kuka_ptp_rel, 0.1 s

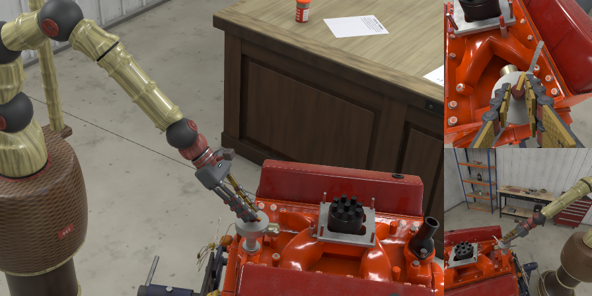R joints -18 5 47 83 -102 2 -76, 740 223 302, 68 19 -71, 26 -97 -1, 21. Torso joints 375. Camera 1507 -851 1482, -50 63 -59, 78 63 1

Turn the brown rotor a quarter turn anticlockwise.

PTP_REL {A1 1.43, A2 -1.24, A3 2.73, A4 -2.32, A5 -1.02, A6 -3.89, A7 -2.65}
GRIP(7.4)
